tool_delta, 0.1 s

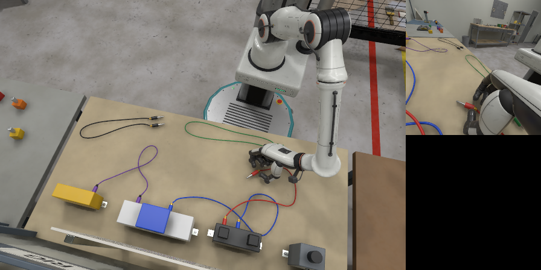R 213 1043 323, -36 90 -23, -53 1 85, 14, tips 24 42 154, 25 92 157, 9 62 105, -14 57 94, -31 55 85. Base. Camera 1875, -1 90 43, 100 1 0

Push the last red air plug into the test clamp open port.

R499501511500500500501t500500500i500500500m500500500r500500500l500500500 B500500500
